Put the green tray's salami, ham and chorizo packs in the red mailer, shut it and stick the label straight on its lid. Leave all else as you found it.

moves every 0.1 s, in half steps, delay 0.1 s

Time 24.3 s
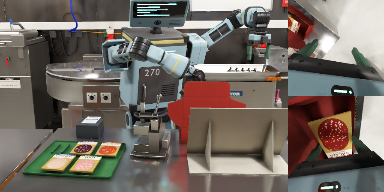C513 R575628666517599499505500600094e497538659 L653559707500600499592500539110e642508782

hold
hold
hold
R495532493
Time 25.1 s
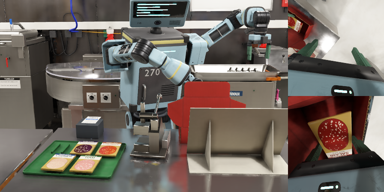C513 R573640664517599499505500600094e499541659 L653559707500600499592500539110e642508782

R498564500e499566492
R500552500e498554496
R500532498e498534498
R498516502e498518498
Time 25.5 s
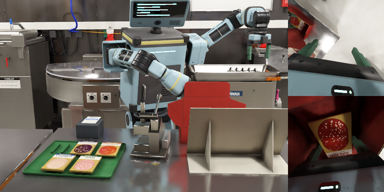C513 R573653664518598500505499600094e499556658 L653559707500600499592500539110e642508782

R500504500
hold
hold
R500502500500500500511
hold
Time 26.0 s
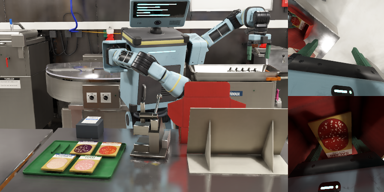C513 R573654664518598499505500600094e499557658 L653559707500600499592500539110e642508782

hold
hold
R500494502
R500456500
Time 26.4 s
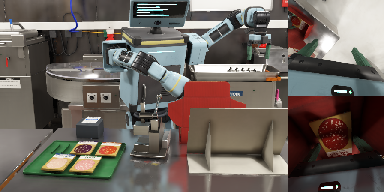C513 R573654664518598499505500600105e499557658 L653559707500600499592500539110e642508782

R500412498
R500390500e478426496
R497392506e480428500
R490396515500506500500e478428502
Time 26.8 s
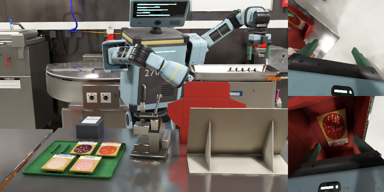C513 R573635664518598499505500600105e496546657 L653559707500600499592500539110e642508782

R481400528502514500500e473426505
R470404535502520502500e467424509
R461406532500522500500e461422512
R445414523500522500500e445428509
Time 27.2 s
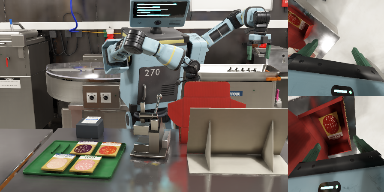C513 R567611670518598497518500598105e487526658 L653559707500600499592500539110e642508782

R433416511502522500500e431434507
R425420503502522502500
R422424496502522502500
R420426492500522500500
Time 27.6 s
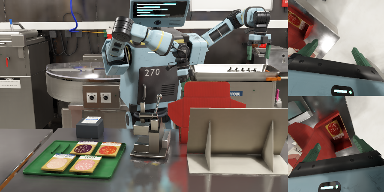C513 R551594672517598494534500594105e471513660 L653559707500600499592500539110e642508782

R419430484500522500500e406464513
R415442469502522502500e404474513
R412458453502524502500e404488511
R416476437500524502500e409504507
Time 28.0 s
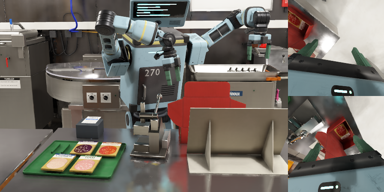C513 R533581666516598492550500587105e450507663 L653559707500600499592500539110e642508782

R419488426500524500500e415516506
R423500422502522500500e423524502
R424502420500520502500e433526503
R424498418498522502500e433522509
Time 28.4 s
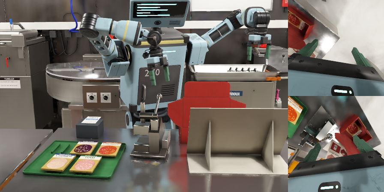C513 R518580652514598490562499579105e437511664 L653559707500600499592500539110e642508782

R424502420500522502500
R424502420500522500500e444544498
R424502418500522500500
R422502418500522500500
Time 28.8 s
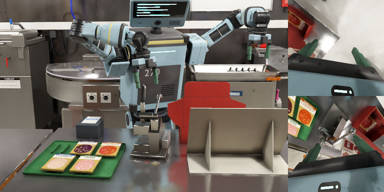C513 R502580634513598488574499567105e423517665 L653559707500600499592500539110e642508782

R424500420500522502500
R425500422498522502500
R425500420498522502500
R424502420500522500500
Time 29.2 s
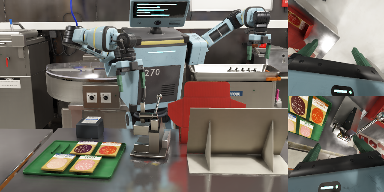C513 R485580617510598486584499555105e415524666 L653559707500600499592500539110e642508782

R424502420500522500500
R423500422500520500500
R423500422500522502500
R425502422498522502500
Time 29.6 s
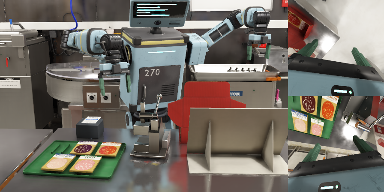C513 R466580598507599485592499539105e412530665 L653559707500600499592500539110e642508782

R425508422498522502500
R425522424500524502500
R430540433500526500500
R443566448498526500500
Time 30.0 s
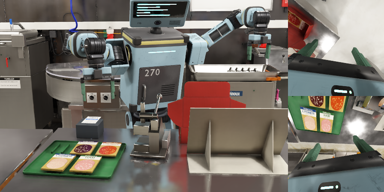C513 R450585582504599485598499521105e416534661 L653559707500600499592500539110e642508782

R455586465498526502500
R468600483498526502500
R479606494498524500500
R484606500498522500500
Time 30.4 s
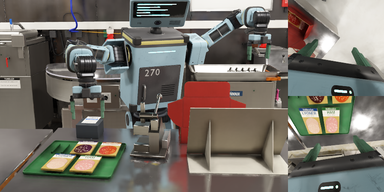C513 R443605577501599483600500503105e416543659 L653559707500600499592500539110e642508782

R484608502500522500500
R484608502500522500500e507538491
R486600501500518500500e511534491
R492562499500512500500e509522495
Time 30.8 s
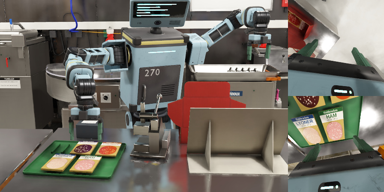C513 R440626578498599483599500489105e416549658 L653559707500600499592500539110e642508782

R498522500
R500498500498500500500
hold
hold
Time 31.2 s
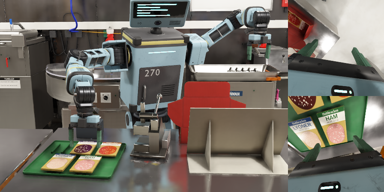C513 R439631578498599483599500485105e417552657 L653559707500600499592500539110e642508782

R500538504e500524500
R499572510e502542498
R497582512
R499570506
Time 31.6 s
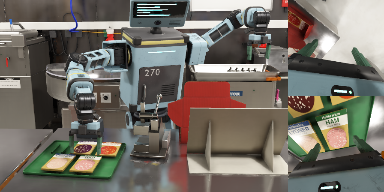C513 R439641579498599483599500485105e418557657 L653559707500600499592500539110e642508782

R500556502
R500542500
R500522500
hold
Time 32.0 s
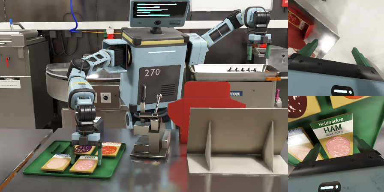C513 R439652580498599483599500485105e420564656 L653559707500600499592500539110e642508782

hold
R500500500500500500481
hold
hold
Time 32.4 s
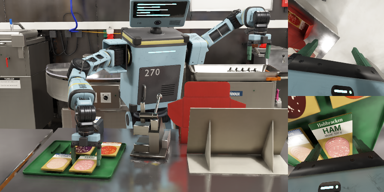C513 R439652580498599483599500485095e420564656 L653559707500600499592500539110e642508782

hold
R502494500
R506460501500498500500
R512422499500496500500
R524398498500488500500e485448507
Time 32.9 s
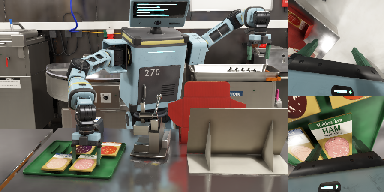C513 R439649580498599483599500486094e419562656 L653559707500600499592500539110e642508782

R534396499500482500500e494446501
R532394497500480500500
R524394498502478500500
R512386497500478500500
